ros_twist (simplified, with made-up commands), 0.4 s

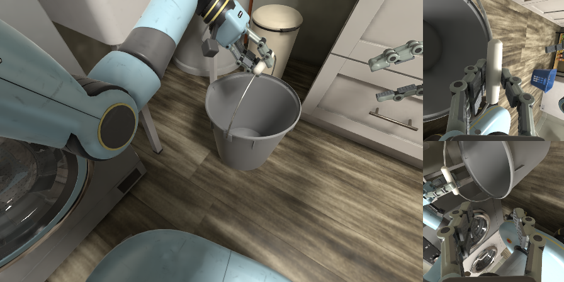R 569 -169 466, -6 77 -63, -25 -63 -74, 56. L 589 53 435, 7 -76 -65, -15 -65 75, 18. Head 21 55. Camera 167 26 699, 53 21 -82, 36 -93 0

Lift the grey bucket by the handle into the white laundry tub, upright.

right_twist: {linear: {x: 0.002, y: 0.000, z: 0.051}, angular: {x: 0.01, y: -0.02, z: 0.00}}
right_gripper: {position: 0.056}
left_twist: {linear: {x: 0.004, y: -0.001, z: 0.049}, angular: {x: 0.01, y: -0.01, z: 0.00}}
left_gripper: {position: 0.008}
head: {pan: 0.00, tilt: 0.00}
